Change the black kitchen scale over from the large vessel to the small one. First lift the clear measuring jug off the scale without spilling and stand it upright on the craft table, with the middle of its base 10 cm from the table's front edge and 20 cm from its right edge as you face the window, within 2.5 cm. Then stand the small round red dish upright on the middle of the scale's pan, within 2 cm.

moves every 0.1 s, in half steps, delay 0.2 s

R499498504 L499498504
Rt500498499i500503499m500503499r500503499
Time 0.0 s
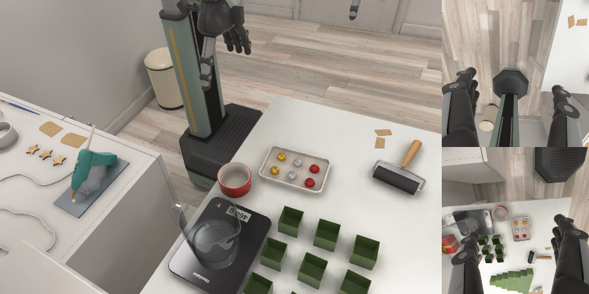C546 R491598404499600501550500587126t500425645i523574647m500574647r477574647e430512448 L591610486500600501450501413126t500576645i523426647m500426647r477426647e573521560

Rt500490494i500510495m500510495r500510495
Rt500481487i500520489m500520489r500520489
Rt500476482i500524484m500524484r500524484
Rt500480484i500519486m500519486r500519486
Ri500511491m500511491r500511491
hold
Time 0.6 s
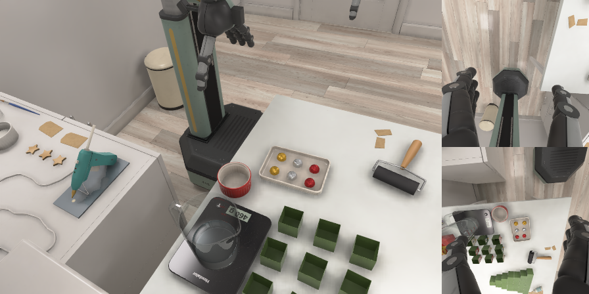C546 R491598404499600501550499587126t500407633i523595635m500595635r477595635e430512448 L591610487500600501450501413126t500576645i523426647m500426647r477426647e573521560

hold
R498498499t500501500i500499500m500499500r500499500
R494504485499500497500t500504504i500495503m500495503r500495503
R488512468496500494500t500508507i500492505m500492505r500492505
R478520446493500489500t500510509i500491506m500491506r500491506
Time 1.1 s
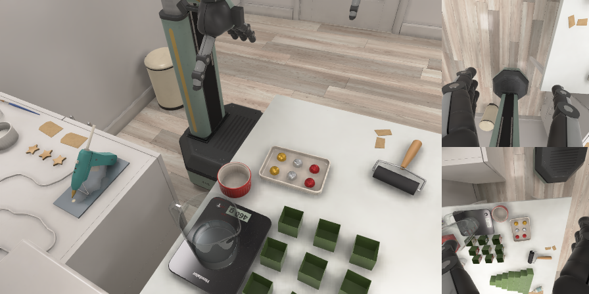C546 R491598404500600501550499587126t500399626i523599630m500599630r477599630e431512448 L591610487500600501450501413126t500576645i523426647m500426647r477426647e573521560

R472526429491500484500t500512510i500489507m500489507r500489507
R469532419488500481500t500512509i500489507m500489507r500489507
R467532417486500478500t500506504i500493504m500493504r500493504
R467532417485500476500t500506504i500495503m500495503r500495503
R467532417483500475500i500499500m500499500r500499500
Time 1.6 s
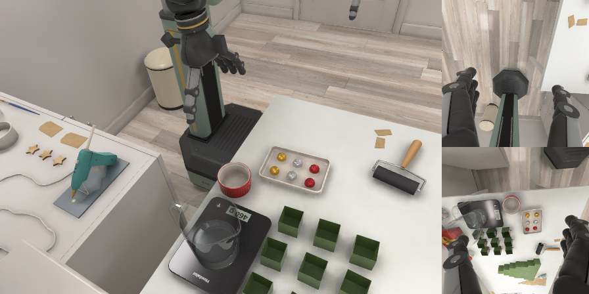C546 R485605385513599493550499587126t500412637i523585639m500585639r477585639e423520444 L591610486500600501450501413126t500576645i523426647m500426647r477426647e573521560

R467532417483500475500t500513506i500495502m500495502r500495502
R468534415483502475500t500501501i500499501m500499501r500499501
R469534417485502476500t500505503
R468534415485500476500t500514506i500495503m500495503r500495503
R469530417486500480500t500498499i500500501m500500501r500500501
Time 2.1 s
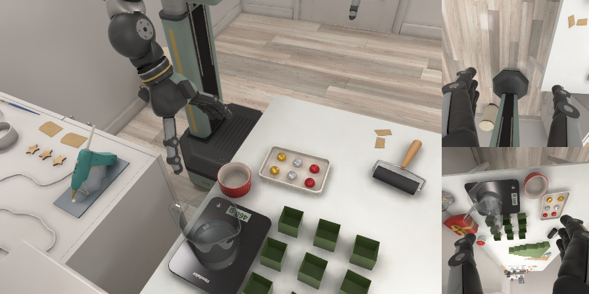C546 R477615361536591480550499586126t500419642i523581642m500581642r477581642e412535441 L591610487500600501450501413126t500576645i523426647m500426647r477426647e573521560

R472528427489500483500i500501500m500501500r500501500
R477522443491500489500
R486514461494502494500
R493504483497502497500
hold
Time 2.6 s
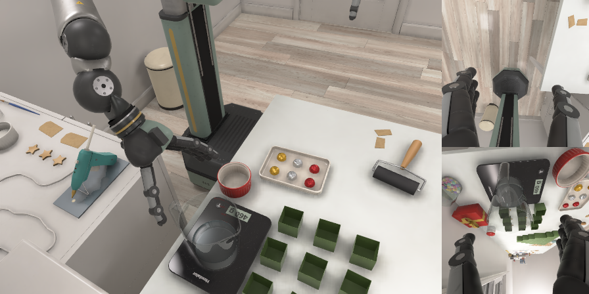C546 R470623341549582472550500587126t500418641i523581642m500581642r477581642e411548436 L591610486500600501450501413126t500576645i523426647m500426647r477426647e573521560

R499496504
hold
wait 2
R498496506
hold
hold
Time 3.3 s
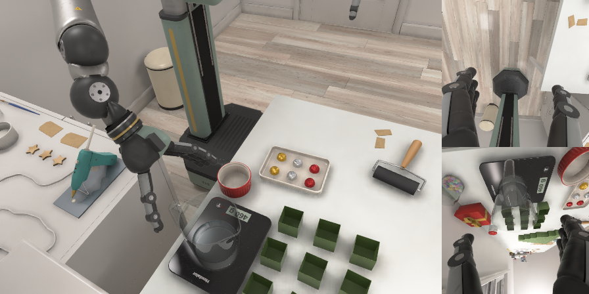C546 R469624339550582471550500586126t500417641i523582642m500582642r477582642e411549435 L591610486500600501450501413126t500576645i523426647m500426647r477426647e573521560

R501496504
hold
hold
R506512500
R515530494
R523546489
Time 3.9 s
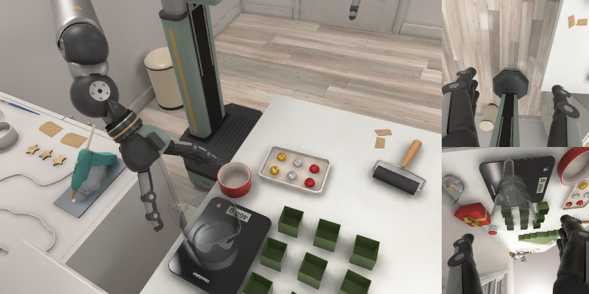C546 R469623340550582471550500586126t500417641i523582642m500582642r477582642e411549435 L591610486500600501450501413126t500576645i523426647m500426647r477426647e573521560

R529552485t500502501i500497501m500497501r500497501
R531554485t500506503i500494503m500494503r500494503
R525548490t500509504i500491504m500491504r500491504
R519536494t500511503i500490503m500490503r500490503
R512524496i500491502m500491502r500491502
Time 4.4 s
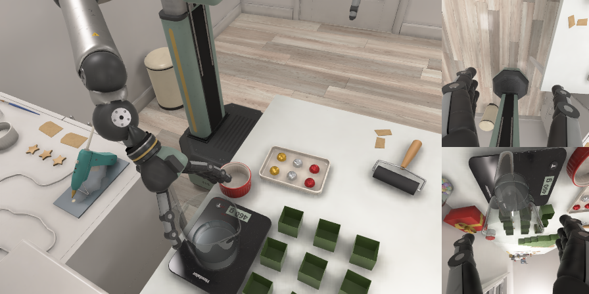C546 R476636336550582471550500587126t500419642i523579643m500579643r477579643e417558429 L591610486500600501450501413126t500576645i523426647m500426647r477426647e573521560

R504510499t500501500i500491501m500491501r500491501
R502502505t500490496
R502500507t500490497i500495500m500495500r500495500
Ri500495500m500495500r500495500
Rt500511504i500499500m500499500r500499500
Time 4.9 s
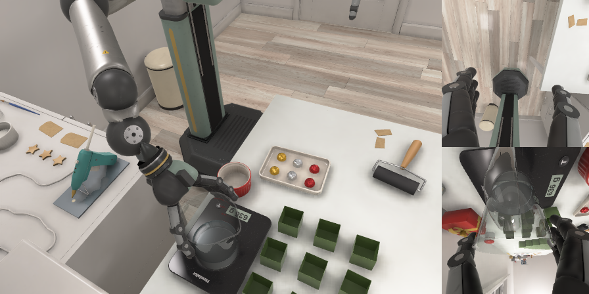C546 R479642333550582471550500586123t500424643i523565647m500565647r477565647e420564427 L591610486500600501450501413126t500576645i523426647m500426647r477426647e573521560

Rt500524508i500495501m500495501r500495501
Rt500537509i500488502m500488502r500488502
Rt500540506i500483503m500480503r500483503
R498496506i500483503m500475503r500481503
R498484506
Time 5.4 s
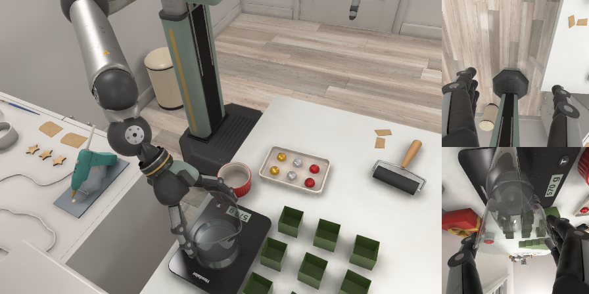C546 R479642333550582471550500586115t500431646i523560647m500564647r477561647e420564427 L591610486500600501450501413126t500576645i523426647m500426647r477426647e573521560

R498468506i500482502
R499446504
R500436506
R497440508
R497458508
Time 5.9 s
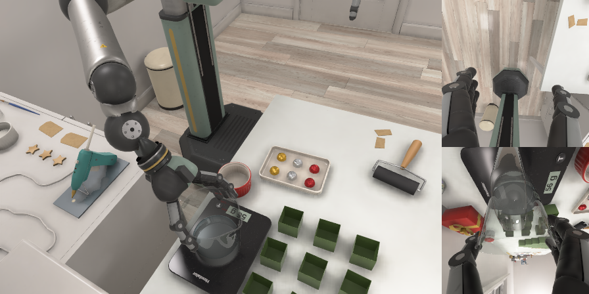C546 R479637333550582471550500586111t500436647i523561648m500565647r477563647e419562427 L591610486500600501450501413126t500576645i523426647m500426647r477426647e573521560

R497476508
Rt500528503m500473503r500478502
R498494506
hold
hold
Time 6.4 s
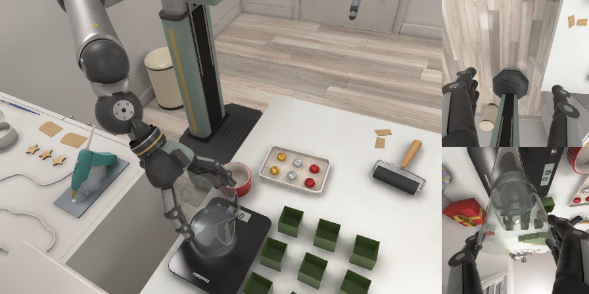C546 R479629334550582471550500586111t500436647i523561648m500565647r477563647e419559428 L591610486500600501450501413126t500576645i523426647m500426647r477426647e573521560

hold
hold
R497494509
R495494509
hold
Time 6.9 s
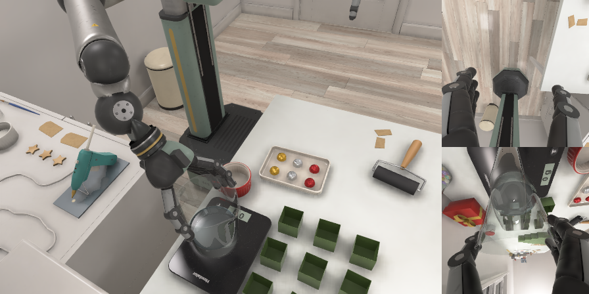C546 R479629333550582471550500586111t500436647i523561648m500565647r477562647e419559428 L591610486500600501450501413126t500576645i523426647m500426647r477426647e574521560

R497494508t500527504m500472503
hold
hold
R508494520
R522494535
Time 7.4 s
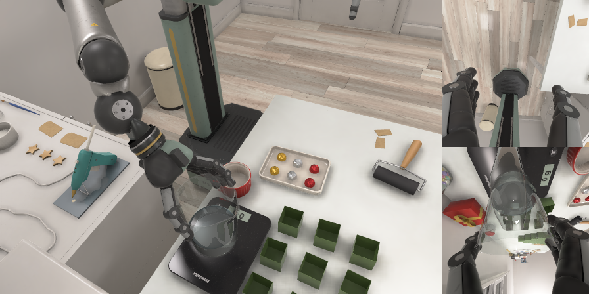C546 R479629334550582471550500586111t500435646i523561648m500564647r477562647e419559428 L591610486500600501450501413126t500576645i523426647m500426647r477426647e574521560

R535494550
R544494564
R557496575
R563496581t500526504i500482502r500478503
R564496584500498500500
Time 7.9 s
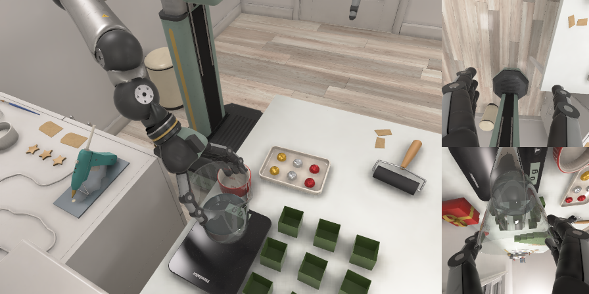C546 R487629343550582471550500586111t500435646i523561648m500564647r477562647e414555431 L591610486500600501450501413126t500576645i523426647m500426647r477426647e574521560

R568494585
R566494584
R566496584
R568496585
R568496585
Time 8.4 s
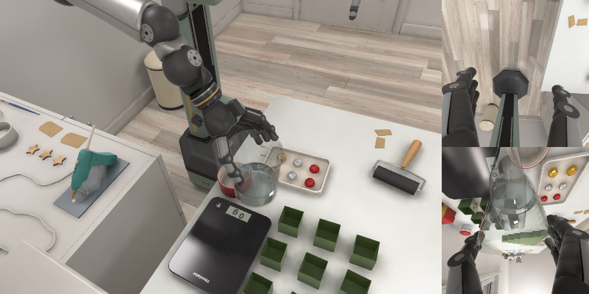C546 R505629365549582471550501587111t500435646i523560648m500564647r477562648e412553433 L591610486500600501450501413126t500576645i523426647m500426647r477426647e573521560

R568496585
R564496584t500525504i500482502m500471503r500478502
R567496587
R566496584502500501500
R568496585
